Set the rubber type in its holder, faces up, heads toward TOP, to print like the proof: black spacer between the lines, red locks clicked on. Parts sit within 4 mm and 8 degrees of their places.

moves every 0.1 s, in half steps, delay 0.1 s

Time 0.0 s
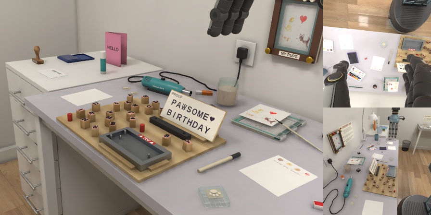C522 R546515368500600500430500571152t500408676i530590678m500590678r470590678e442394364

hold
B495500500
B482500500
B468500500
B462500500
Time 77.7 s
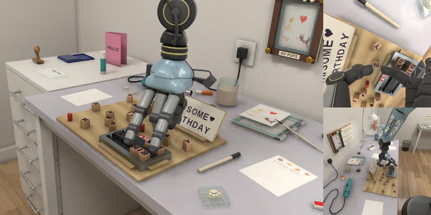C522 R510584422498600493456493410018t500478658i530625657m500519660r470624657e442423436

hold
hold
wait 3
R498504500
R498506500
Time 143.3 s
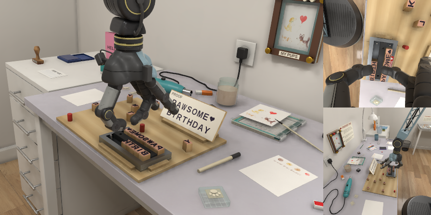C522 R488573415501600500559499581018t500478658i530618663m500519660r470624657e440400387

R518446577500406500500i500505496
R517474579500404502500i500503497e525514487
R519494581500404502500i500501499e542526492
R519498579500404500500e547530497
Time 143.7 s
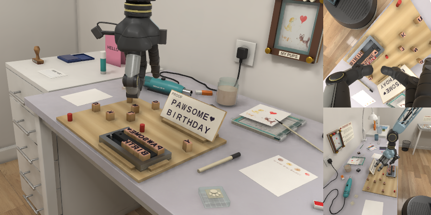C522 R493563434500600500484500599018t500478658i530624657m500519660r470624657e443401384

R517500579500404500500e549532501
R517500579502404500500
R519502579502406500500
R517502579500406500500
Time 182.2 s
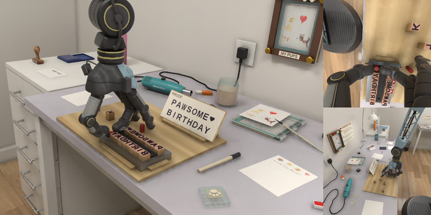C522 R476588423499600499570501572013t500481658i530613666m500517661r470611668e445408408

R502484502500494500500i500510492r500510492
R507466505500486500500i500507494r500509492
R522464521500464500500
R540472536500436500500r500504497
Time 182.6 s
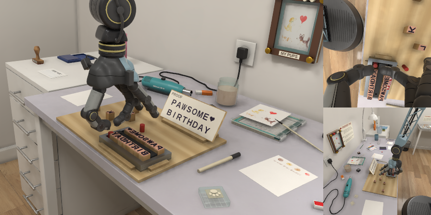C522 R478582425500600499559501581013t500481658i530623658m500517660r470622659e442405405

R557492552500414500500i500501499
R562508557500402500500
R556520549500414500500
R542520537502434500500
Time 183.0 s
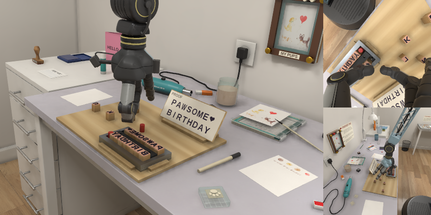C522 R491583436500600498497502600013t500481658i530624657m500517660r470625657e450410403

R524514521502462500500
R511510508502486498500
hold
hold
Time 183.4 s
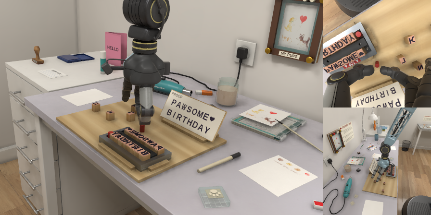C522 R494586439500600500479500598013t500481658i530624657m500517660r470624657e454413402

hold
hold
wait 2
R500504502
R500508502
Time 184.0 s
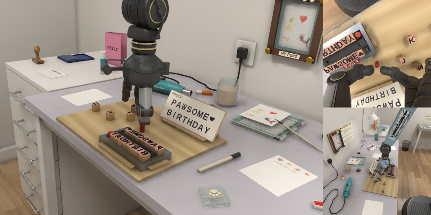C522 R494586439500600500479500598013t500481658i530624657m500517660r470624657e454414402

R500510500
R498510500
R498510500
R500510500498500500500
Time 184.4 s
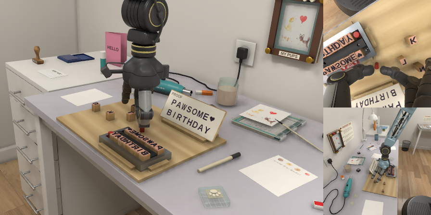C522 R494588439500600500479500598013t500481658i530624657m500517660r470624657e455415403

R500510498
R500508498
hold
hold
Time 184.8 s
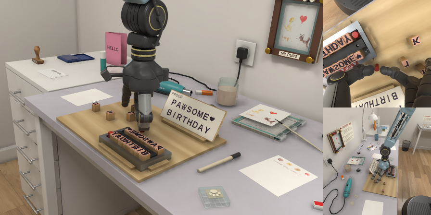C522 R494590439500600499479501598013t500481658i530624657m500517660r470624657e456416405

hold
Rt500503500m500497500
Rt500505500m500495500
hold
Rt500504500m500495500
Rt500499500m500499500
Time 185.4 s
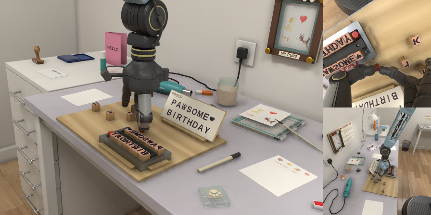C522 R494590439500600499479501598006t500485658i530624657m500513661r470624657e456416405

Rt500500499i500497503m500497498r500498501
R500494500500502500500i500494505r500496504
R498476500500506500500t500502499i500493506m500497499r500495504
R495460495500518500500i500493506m500497499r500497502
R488454488500542500500i500493505r500498502
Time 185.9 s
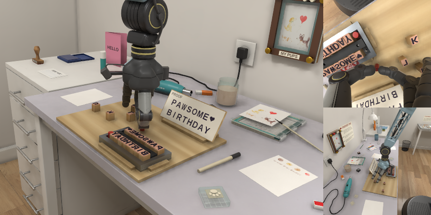C522 R493586439500600499483501599006t500484658i530618662m500513660r470619662e453413403

R481460482500564500500i500496503r500495504
R475478481500580500500
R474496477500590502500i500497501r500498501
R474504477500592500500
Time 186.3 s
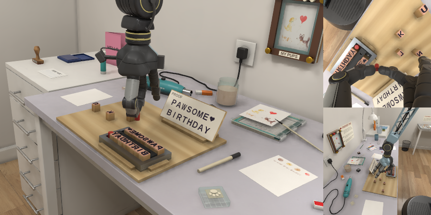C522 R489580435500600499534501594006t500484658i530614666m500513660r470614666e444407406

R476506477500584500500i500498501r500499501
R479506484500566500500r500496502
R488508488500546500500r500497502
R495506493500522500500
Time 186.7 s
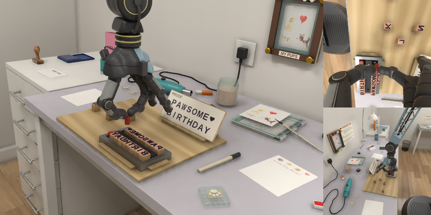C522 R484581430500600500582500558006t500484658i530611667m500513660r470611668e441406410

Rr500499500
hold
hold
hold
hold
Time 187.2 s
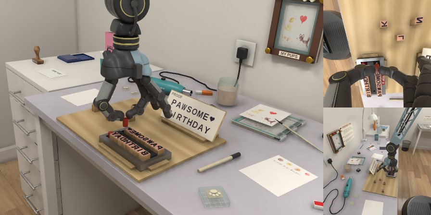C522 R484581430500600500583500556006t500484658i530611667m500513660r470610668e441406410

R498500500
hold
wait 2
R500502500
R500506500500502502500
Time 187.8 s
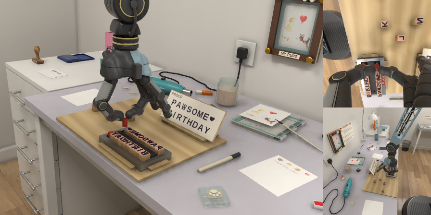C522 R484582430500600500583500556006t500484658i530611667m500513660r470610668e441406410

R500508500
R498510500
R498510502
R500510502
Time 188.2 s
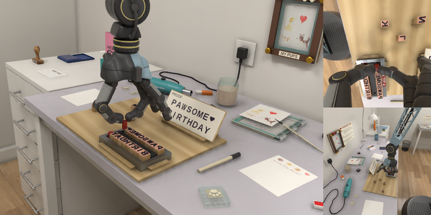C522 R483584430499600499583501556006t500484658i530611667m500513660r470610668e442408411

R500508500
R500508498
R500508500
hold
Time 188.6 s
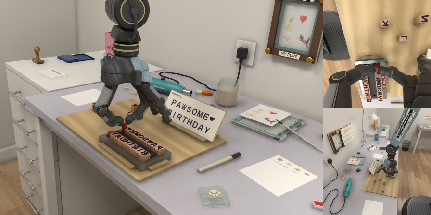C522 R484586430499600499583501556006t500484658i530611667m500513660r470610668e444409411

hold
hold
Rt500504498i500501500m500495497r500502500
Rt500509495i500500501m500487492r500501500
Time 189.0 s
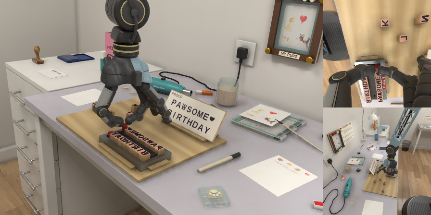C522 R484586430499600499583501556006t500484658i530611667m500513660r470611667e444409412

R498504500t500514491i500496503m500478486r500496502
R498510500t500517489m500474482r500495503
R500514500i500496503r500492505
R500514500t500518488i500495503m500473482r500492505
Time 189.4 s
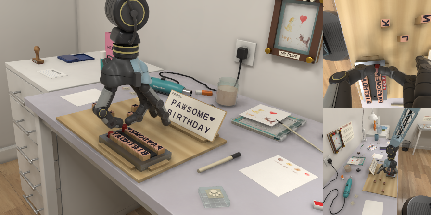C522 R483587430499600499583501556005t500484658i530608670m500513659r470606670e445410412

R500514500i500496502m500474483r500492504
R500520500i500499500
R500522500i500497501m500473482r500496502
R500524500i500495502r500496502
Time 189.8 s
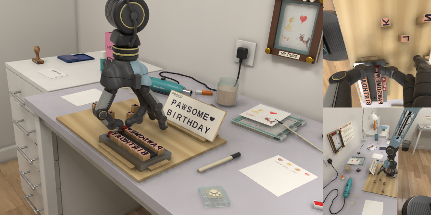C522 R484588430499600499583501556006t500485657i530603673m500513660r470598675e446411413

Rt500517489i500494503
Ri500494503
R498506498
R498500498
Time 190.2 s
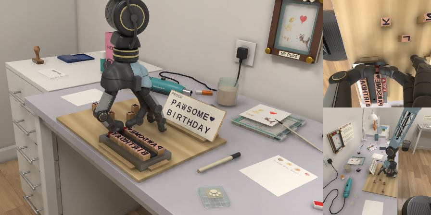C522 R484588430499600499583501556005t500485658i530597676m500513660r470595676e446411413

R498498500
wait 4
R500498500
hold
hold
Rt500509495m500485492
Rt500500499m500499500
Rt500499500m500501500
hold
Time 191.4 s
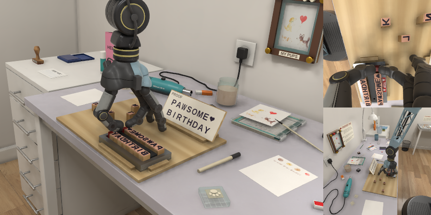C522 R484588430499600499583501556006t500484658i530596676m500514661r470595676e446411412

Rt500498500m500502500
Ri500504498m500502500r500504498
Rt500495500i500516491m500505500r500516491
Rt500492500i500517490m500507499r500517491
Rt500491500i500516490m500508499r500516490
Rt500494500i500514489r500514489
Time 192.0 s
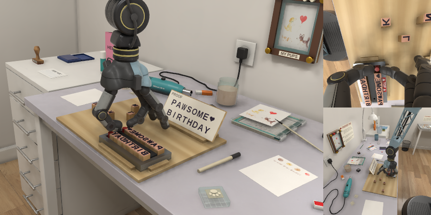C522 R484588430499600499583501556021t500477658i530613666m500521660r470612667e445411412

Ri500511491r500511491
Rr500508493
Ri500504497
Rr500502498
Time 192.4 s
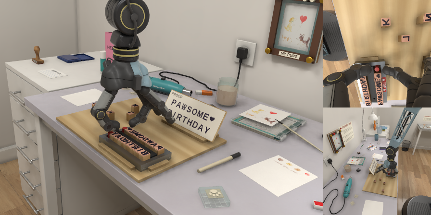C522 R484588430499600499583501556027t500474658i530623658m500524660r470623658e445411412

R498490498
R498472498
R499446496
R498424491
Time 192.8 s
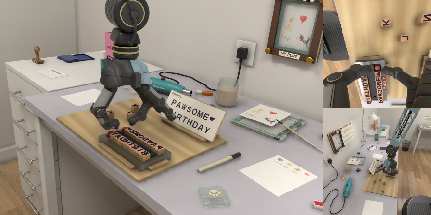C522 R483584430499600500583501556027t500474658i530625657m500524660r470624657e441406410

R495410485
R492404476
R494418470
R492442468
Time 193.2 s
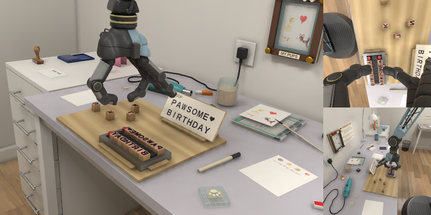C522 R482564426500600500583500556027t500474658i530625657m500524660r470624657e426395400

R492470470
R492490470498500500500
R493504474
R494508480
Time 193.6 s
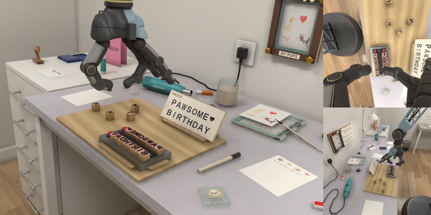C522 R480558419500600499583500556027t500474658i530625657m500524660r470624657e422392395

R498508487
R499506494
hold
hold
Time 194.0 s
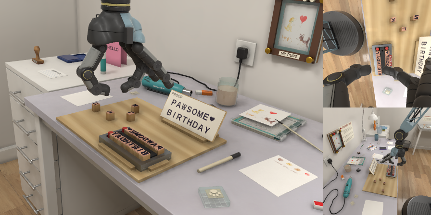C522 R480560417500600499583501556027t500474658i530625657m500524660r470624657e423392395

hold
hold
hold
hold
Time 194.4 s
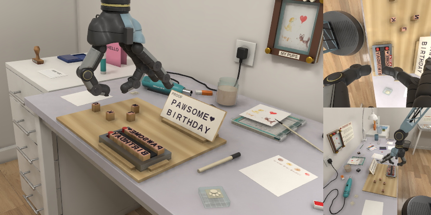C522 R480560417500600499583501556027t500474658i530625657m500524660r470624657e423392395

hold
hold
hold
hold
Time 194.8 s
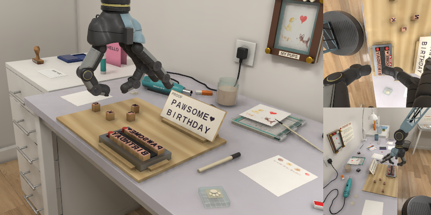C522 R480560417500600499583501556027t500474658i530625657m500524660r470624657e423392395

done
